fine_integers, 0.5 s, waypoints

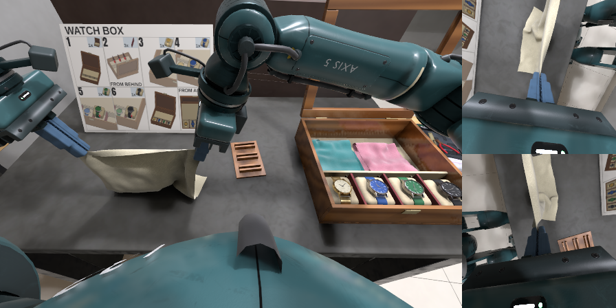R 338 87 165, -2 33 -94, 99 13 2, 2. L 319 306 173, 4 -31 -95, -99 -10 -1, 2. Base. Head 6 49. Camera 107 8 432, 66 7 -75, 10 -100 0
33847,8709,16491,-18985,-21651,-3528,169,31929,30640,17284,21597,-19562,3566,181,0,0,0,997,8513

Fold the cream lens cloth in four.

30774,8407,13635,-19159,-21424,-3418,0,28856,30384,14445,21581,-19502,3479,170,2,0,1,1010,8511
